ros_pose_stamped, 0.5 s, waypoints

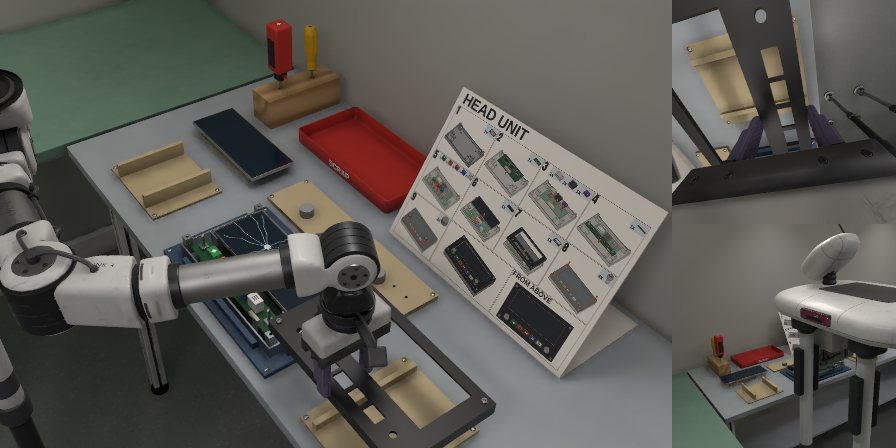R 501 -552 963, 0 1 -100, -100 0 0, 61. Base. Camera 99 -1079 1804, 45 61 -65, 81 -58 1
pose: {position: {x: 0.5006, y: -0.5524, z: 0.9628}, orientation: {x: -0.709, y: 0.706, z: 0.002, w: 0.003}}
gripper: {position: 0.0611}
base: {forward: 0.0000, left: 0.0000, turn_left: 0.000}

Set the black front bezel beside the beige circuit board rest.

pose: {position: {x: 0.5003, y: -0.5922, z: 0.9257}, orientation: {x: -0.708, y: 0.706, z: 0.000, w: 0.002}}
gripper: {position: 0.0511}
base: {forward: 0.0001, left: 0.0001, turn_left: 0.000}
